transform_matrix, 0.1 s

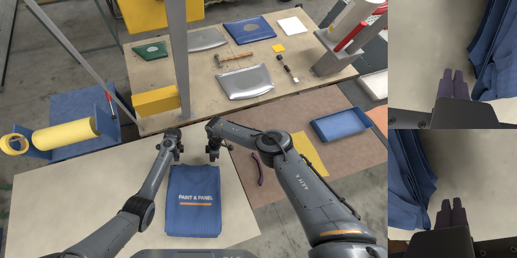R 374 -110 51, -41 0 -91, 91 0 -41, 5. L 377 102 51, -41 0 -91, -91 0 41, 4. Base. Head 0 69. Camera 216 0 957, 36 0 -93, 0 -100 0
right matrix: 0.006 0.914 -0.406 0.374 1.000 -0.005 0.003 -0.110 0.001 -0.406 -0.914 0.051; gripper: 0.005
left matrix: -0.001 -0.914 -0.406 0.377 -1.000 0.000 0.002 0.102 -0.002 0.406 -0.914 0.051; gripper: 0.004
base: 0.000 0.000 0.000
head: 0.000 1.201

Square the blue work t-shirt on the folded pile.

right matrix: 0.007 0.914 -0.407 0.370 1.000 -0.005 0.004 -0.110 0.002 -0.407 -0.914 0.051; gripper: 0.007
left matrix: -0.001 -0.913 -0.407 0.371 -1.000 0.000 0.003 0.102 -0.002 0.407 -0.913 0.051; gripper: 0.007
